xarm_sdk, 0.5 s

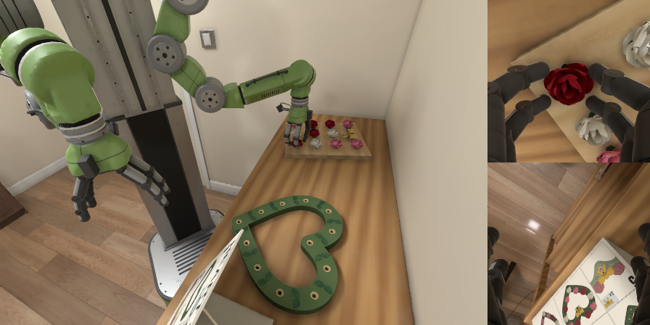R 387 -106 209, 0 0 -100, 31 95 0, 126, tips 18 -74 147, 18 74 147, -18 74 147, -18 -74 147. L 201 489 48, 0 0 -100, -39 92 0, 35, tips 18 25 146, 18 -26 146, -18 -26 146, -18 26 146. Base. Camera 789 -28 512, -73 34 -58, 48 87 -8
right.set_servo_cartesian([386.9, -106.5, 208.6, 179.9, 0.0, 162.0])
right.set_gripper_position(850)
right.move_thumb(18.4, -73.8, 146.7)
right.move_index(18.4, 73.7, 146.7)
right.move_middle(-18.4, 73.7, 146.7)
right.move_ring(-18.4, -73.7, 146.7)
left.set_servo_cartesian([201.1, 488.8, 47.7, -179.9, -0.1, -157.1])
left.set_gripper_position(239)
left.move_thumb(18.5, 25.3, 146.2)
left.move_index(18.4, -26.1, 146.2)
left.move_middle(-18.4, -25.9, 146.3)
left.move_ring(-18.4, 26.1, 146.2)
base.move(0.0, 0.0, 0.0)

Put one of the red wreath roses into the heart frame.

right.set_servo_cartesian([386.8, -106.5, 208.7, 179.8, 0.0, 162.0])
left.set_servo_cartesian([207.7, 488.5, 91.5, -179.9, -0.1, -157.1])
left.set_gripper_position(105)
left.move_thumb(18.5, 18.0, 143.9)
left.move_index(18.4, -15.7, 143.3)
left.move_middle(-18.4, -14.2, 142.7)
left.move_ring(-18.4, 15.1, 142.6)
base.move(0.0, -0.1, 0.0)
